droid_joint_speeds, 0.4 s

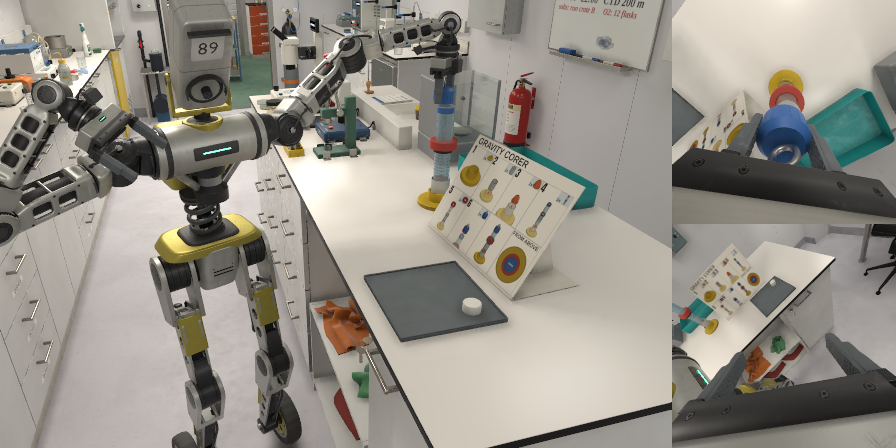R joints 52 71 19 138 -55 93 40, 255 -208 366, 50 62 -61, 63 -74 -24, 110. L joints 11 127 -29 48 -53 104 148, 197 690 343, 0 -1 -100, -32 95 -1, 59. Torso joints 467. Base. Camera 1336 -478 726, -74 50 -45, 57 82 -2

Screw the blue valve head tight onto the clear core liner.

[0.01, 0.01, -0.01, 0.00, 0.00, -0.01, 0.00, 0.00, -0.12, -0.05, 0.06, -0.16, 0.00, 0.02, -0.08, 0.56, 0.000, 0.000, 0.000, 0.000]
